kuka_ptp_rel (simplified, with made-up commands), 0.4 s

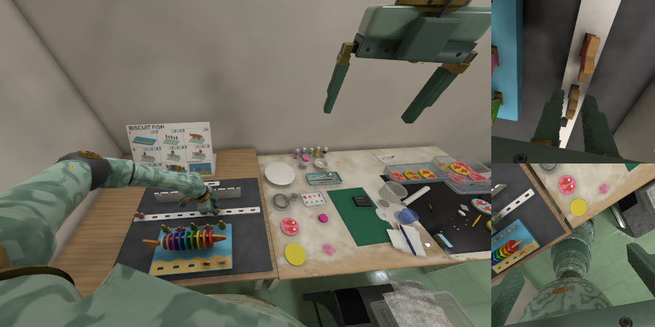R joints 132 26 -100 93 -95 120 -155, 398 -105 594, 0 0 -100, 0 -100 0, 110. L joints 65 44 -112 81 93 -39 -20, 424 250 45, 10 -26 -96, 94 34 0, 21. Torso joints 482. Base. Camera 105 22 722, 67 18 -71, 26 -96 0

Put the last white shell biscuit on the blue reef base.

L: PTP_REL {A1 -0.03, A2 -0.16, A3 0.29, A4 -0.57, A5 1.60, A6 -0.56, A7 -1.15}
L: GRIP(6.7)
